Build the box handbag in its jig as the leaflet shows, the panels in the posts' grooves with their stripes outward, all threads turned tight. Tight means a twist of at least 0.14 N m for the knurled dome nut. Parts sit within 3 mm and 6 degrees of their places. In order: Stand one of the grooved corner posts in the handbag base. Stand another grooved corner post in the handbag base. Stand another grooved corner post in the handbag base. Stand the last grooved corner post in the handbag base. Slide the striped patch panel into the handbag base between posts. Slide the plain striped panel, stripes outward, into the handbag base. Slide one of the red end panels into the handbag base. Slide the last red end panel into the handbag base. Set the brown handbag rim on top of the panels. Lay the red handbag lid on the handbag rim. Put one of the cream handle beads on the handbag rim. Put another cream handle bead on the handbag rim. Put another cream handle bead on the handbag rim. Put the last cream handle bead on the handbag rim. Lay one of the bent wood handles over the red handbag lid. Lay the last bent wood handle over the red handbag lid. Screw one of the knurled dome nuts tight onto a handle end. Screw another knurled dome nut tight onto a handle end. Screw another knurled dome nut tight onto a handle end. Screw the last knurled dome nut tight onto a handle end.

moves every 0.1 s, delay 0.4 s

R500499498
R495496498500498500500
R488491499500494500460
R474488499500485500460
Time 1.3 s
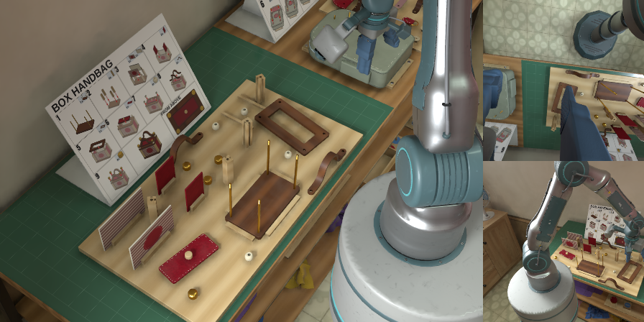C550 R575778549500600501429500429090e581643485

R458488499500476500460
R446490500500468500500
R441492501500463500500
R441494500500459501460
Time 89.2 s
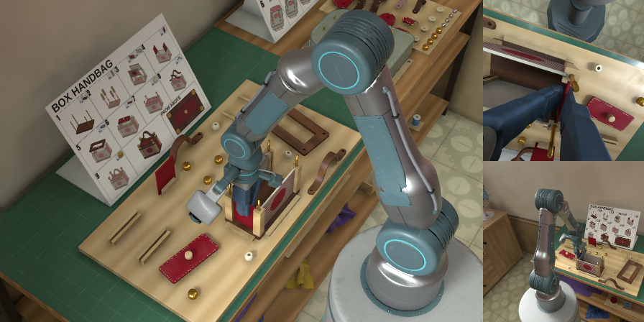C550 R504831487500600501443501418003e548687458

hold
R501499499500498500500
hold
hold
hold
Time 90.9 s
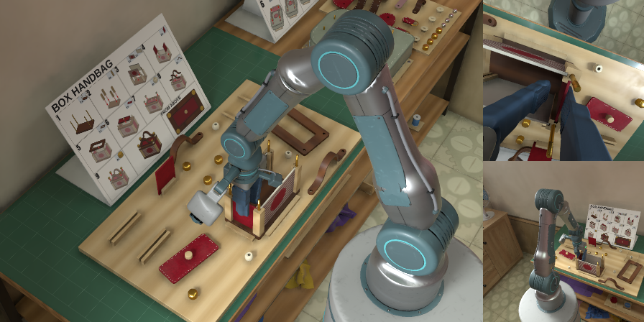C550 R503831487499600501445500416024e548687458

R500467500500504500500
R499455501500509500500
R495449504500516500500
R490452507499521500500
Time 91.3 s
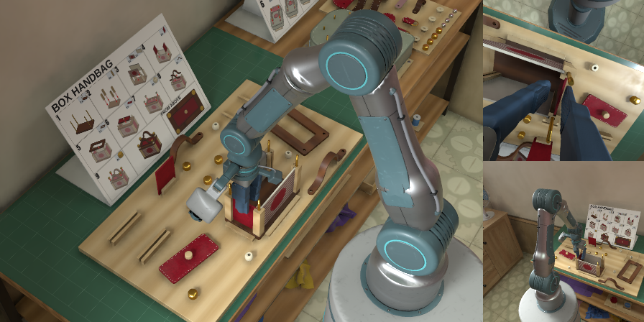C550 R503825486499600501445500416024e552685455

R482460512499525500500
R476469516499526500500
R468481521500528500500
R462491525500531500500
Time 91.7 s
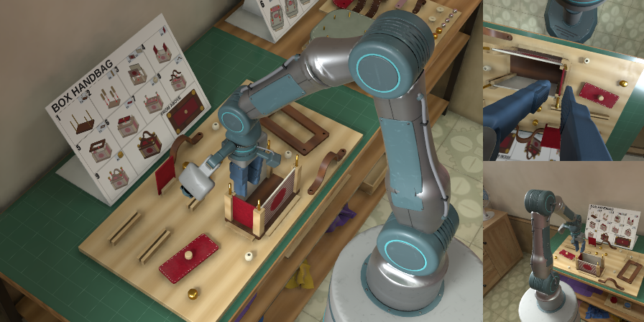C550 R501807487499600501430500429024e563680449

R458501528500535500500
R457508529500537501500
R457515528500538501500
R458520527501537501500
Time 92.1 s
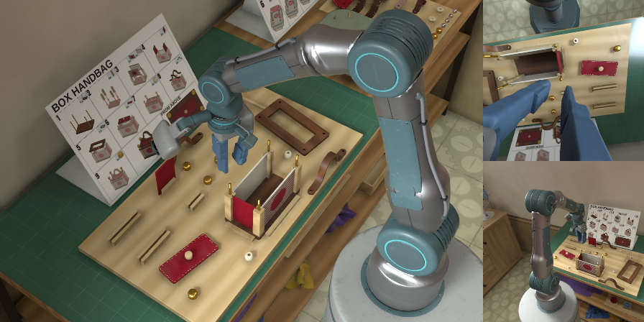C550 R489798495499600500408499461024e557682453

R459525527501535501500
R461527526501532501500
R465528523501528502500
R471528520501523502500
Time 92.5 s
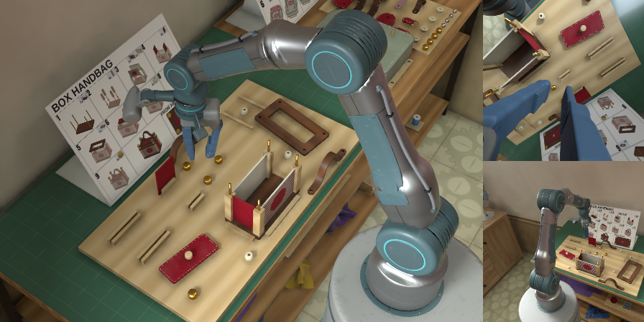C550 R472804507500600500401500513024e542691463

R480523514501516502500
R489516508501509501500
R496509503
R500504500501501501500
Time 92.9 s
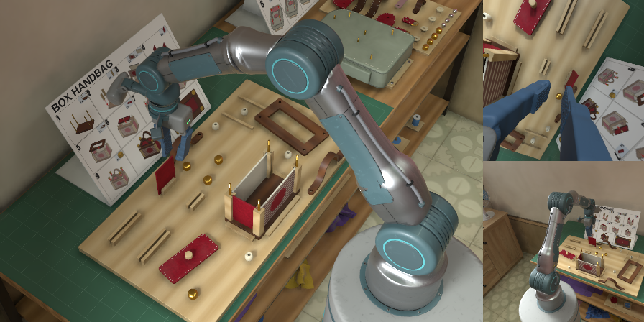C550 R457815517499600500414499551024e528704472

hold
hold
R501499500
hold
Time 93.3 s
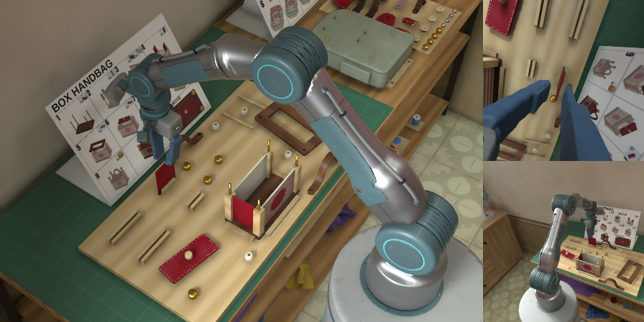C550 R454820519498600501419498558024e525708474

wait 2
R502506500
R502514500500500499500
R502522500
R501522500499500499500
R502520499
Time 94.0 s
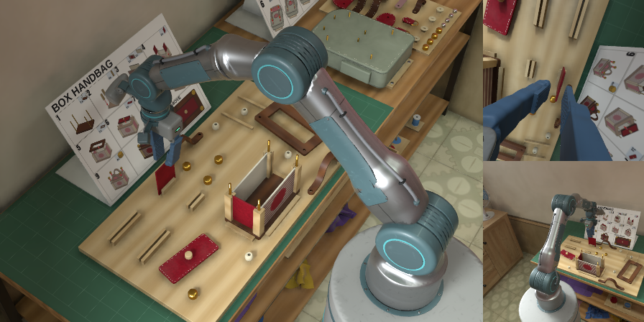C550 R454820519498600501419498558024e525708474

R502516499
R503511498500500500500
R503506499
R502502499
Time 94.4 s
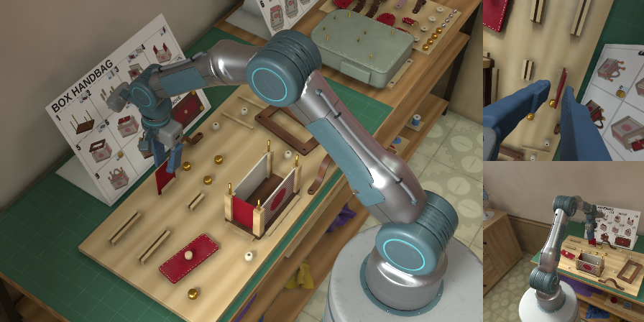C550 R454829519500600500419500558024e521712476

hold
hold
R502498500500500500476
hold
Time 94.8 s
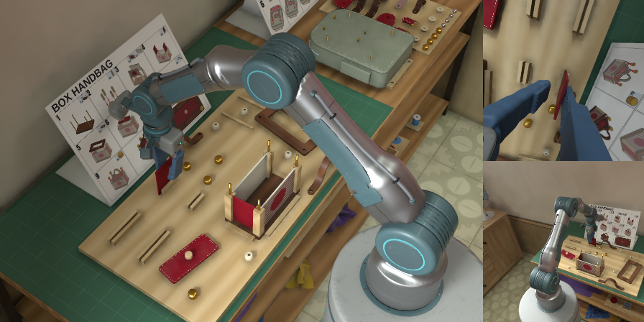C550 R455834519500600500419500558024e520714477

hold
hold
hold
hold
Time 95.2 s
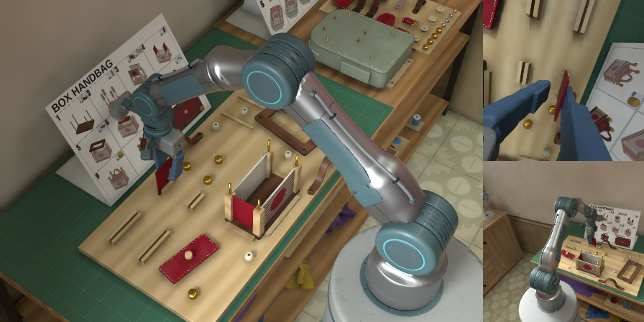C550 R455834519500600500419500558016e520713477

R501490499
R501480499500499500500
R506469500500494500500
R513465500500488500500
R525462501500482500500
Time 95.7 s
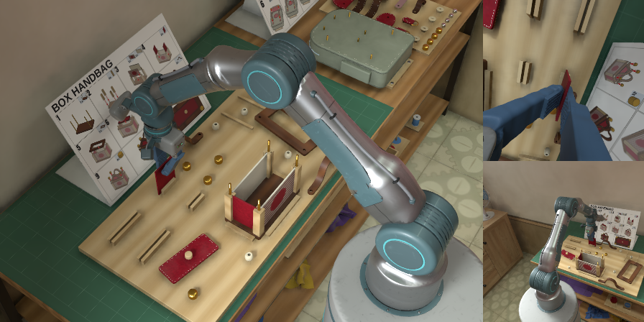C550 R455833519500600500419500558003e521713476

R535462501500476500500
R544464501500471500500
R549467500499468499500
R552471500499467499500
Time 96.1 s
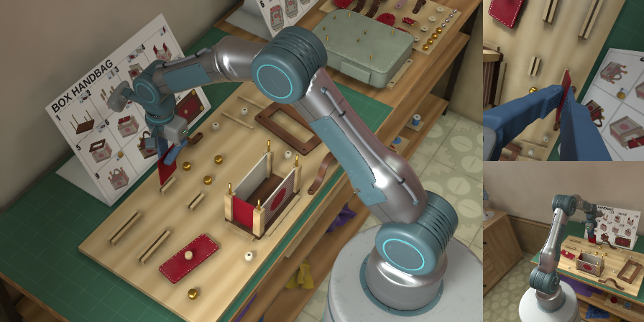C550 R460820519500600501411500545003e527705473

R552474501499466499500
R553477501500465499500
R555479501500464499500
R556481501500465499500
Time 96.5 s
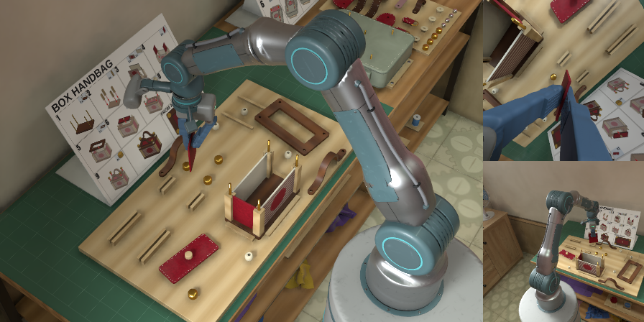C550 R478807519499600501400499504003e543693468

R556482501500466499500
R556485501500469499500
R555488500500472498500
R548492500500478498500
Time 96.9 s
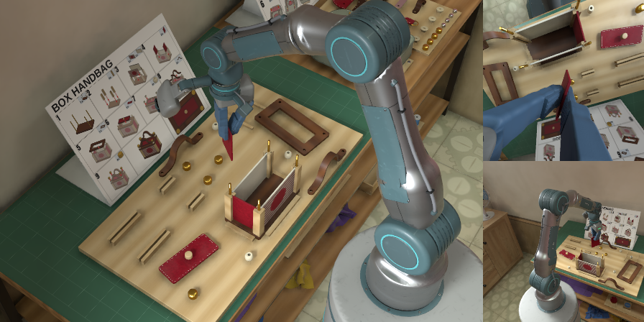C550 R499799519499600501410499456003e558684462

R538497501500484498500
R524506501500491499500
R512514500500496499500
R504519499
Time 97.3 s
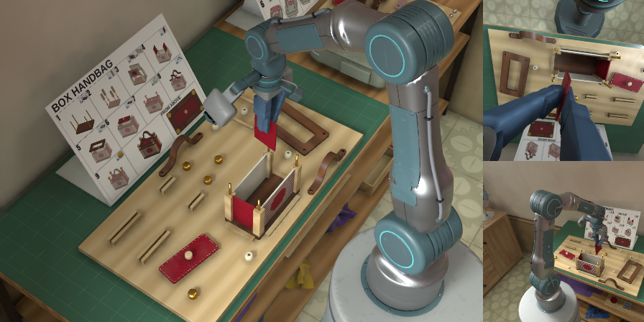C550 R521794519499600501434500425003e571679454

R501519499
R501516499500500500500
R501513499
R501509499
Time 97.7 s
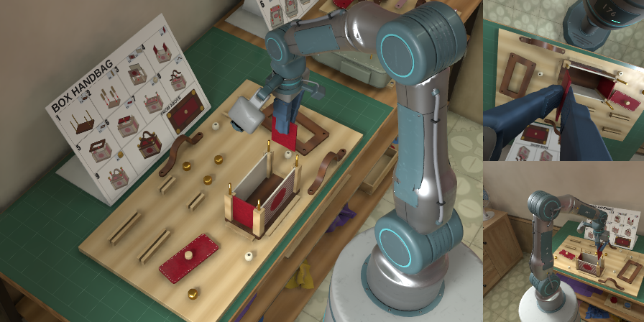C550 R527799519500600501441501419003e572680455

R500506500
R500503499
R500502499
hold
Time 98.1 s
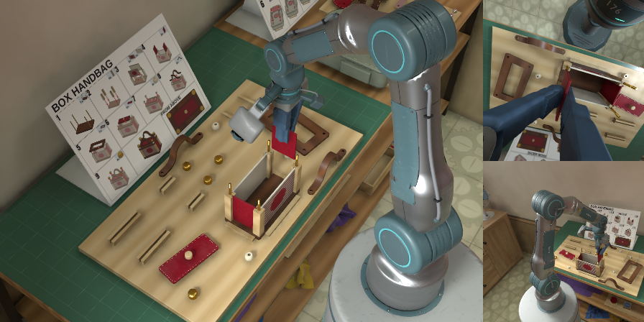C550 R527805519501600501441501419003e569681458

hold
hold
hold
hold
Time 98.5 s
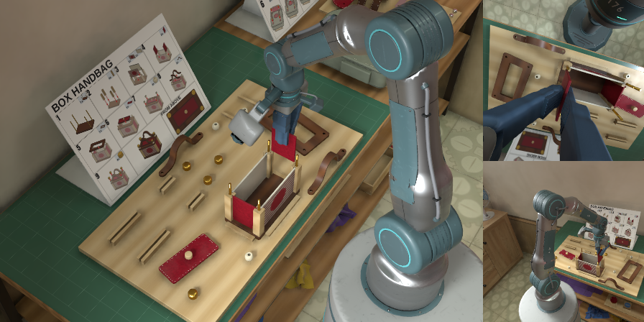C550 R527806519500600501441501419003e569681459

R501501500500500501500
R501504500500499502500
R501505500
R501504499
R501503499
R501503499
hold
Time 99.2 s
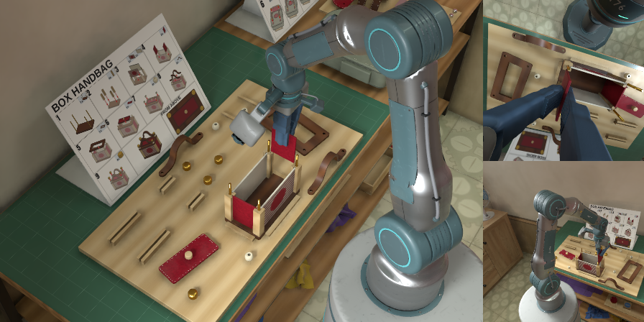C550 R527808520499600501442500419003e569681460

hold
hold
hold
hold
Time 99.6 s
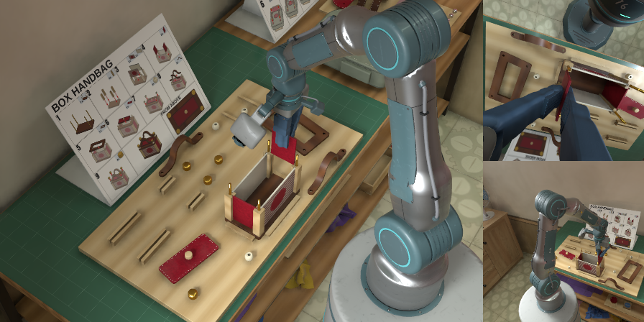C550 R527809520499600501442500419003e568681461

R500508499
R500517499
R501525499
R501527500500500501500
R501529499
R501529499
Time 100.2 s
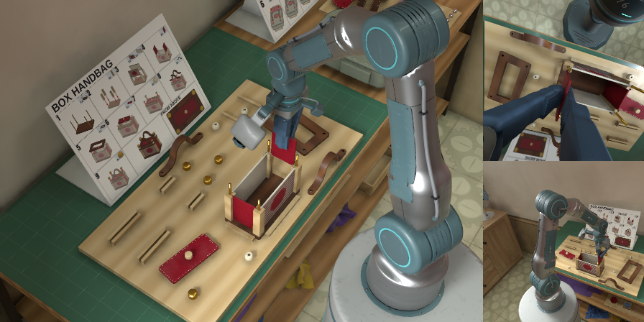C550 R527813520499600500442500419003e567682463

R500524499
R500518499
R500511499
R500507499
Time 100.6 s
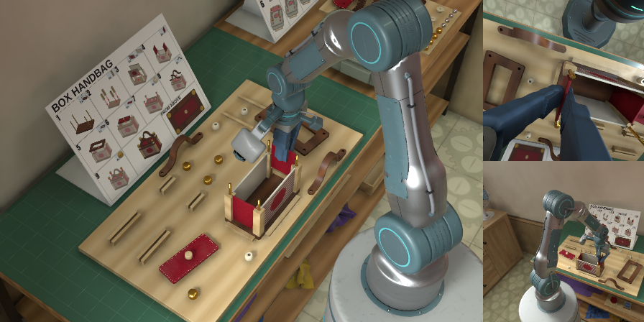C550 R527825520498600500442499419003e562686470

R500503499
hold
hold
hold
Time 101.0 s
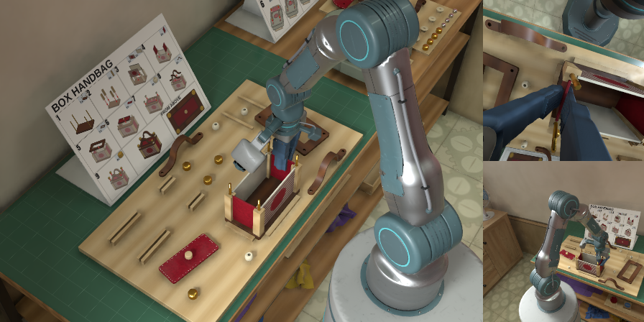C550 R527831520498600500442499419003e559689474

R501499499500500500518
hold
hold
hold
hold
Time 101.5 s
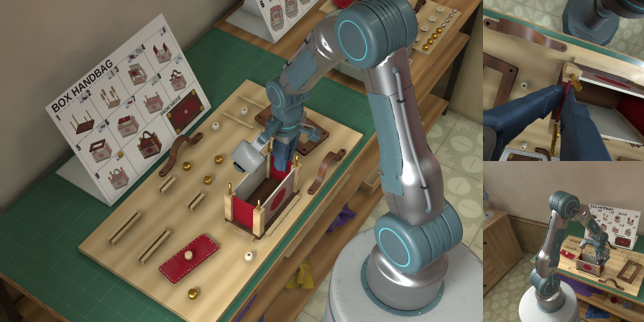C550 R527831520498600500442499419003e559689474

hold
R500494498
R499488497
R499480497
R499476498
R499469498
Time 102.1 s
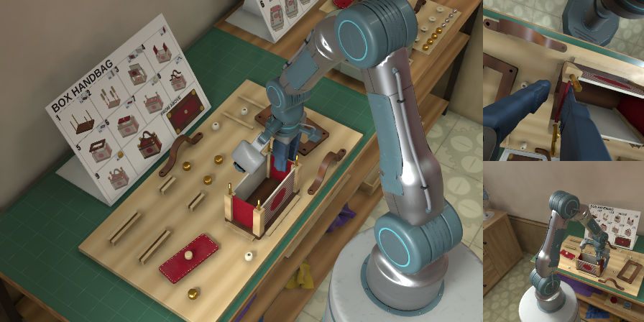C550 R527831520498600500442499419024e559688474

R498463496
R492455492501500499500
R486450486501500499540
R480448481501500499540
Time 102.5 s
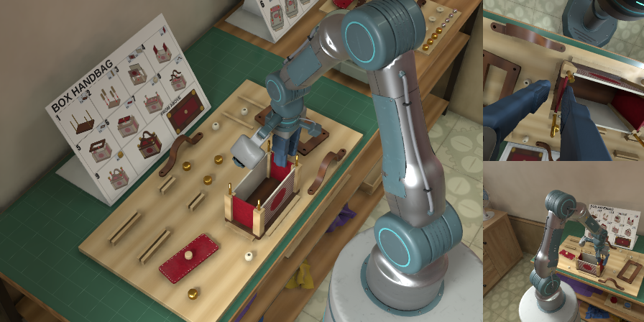C550 R527823519498600500442499419024e563685468

R477449478501500499540
R474452476501500498540
R472456474501500498540
R470463472501500499527
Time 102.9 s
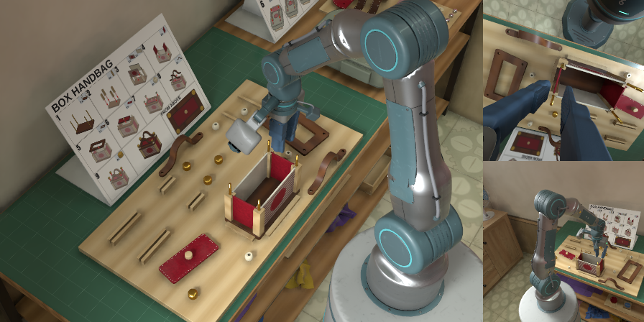C550 R523805515499600502442501419024e570680455

R469471471
R471485473500500499500
R474499476500500499500
R478516479
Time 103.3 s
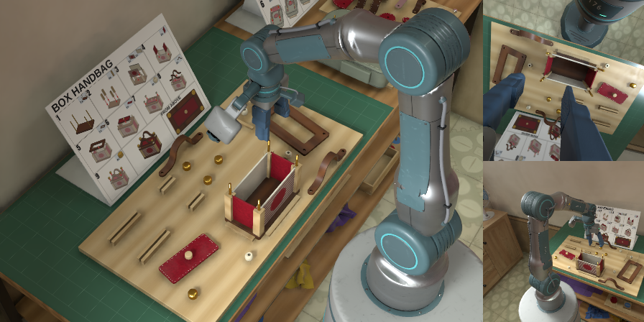C550 R512787506501600504442504419070e573678446

R481528482500500500500
R486542485501500500500
R489551489501500499500
R493557492501500500500
